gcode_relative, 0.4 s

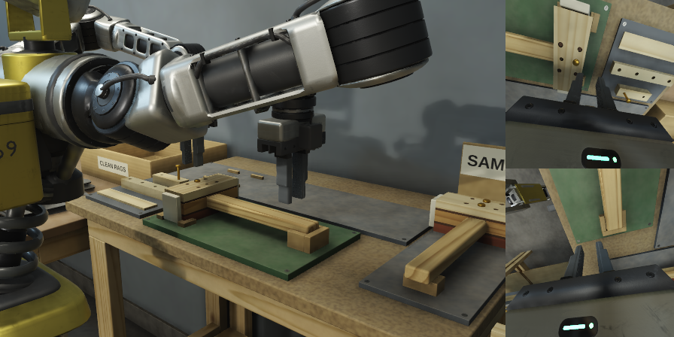R 288 -277 985, 0 0 -100, 100 -2 0, 24. L 365 48 974, 0 0 -100, 0 100 0, 25. Base. Camera -302 -725 1220, 72 65 -26, 67 -75 -1

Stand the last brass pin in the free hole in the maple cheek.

T2 G91 G1 X37.8 Y76.6 Z-6.6
